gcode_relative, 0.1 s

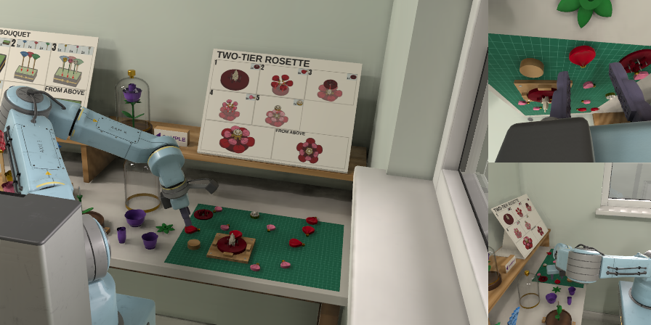R 501 -78 45, 12 -28 -95, 93 36 1, 43. Camera -648 -423 775, 89 16 -42, 20 -98 5

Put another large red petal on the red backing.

G91 G1 X-0.4 Y0.3 Z-0.3
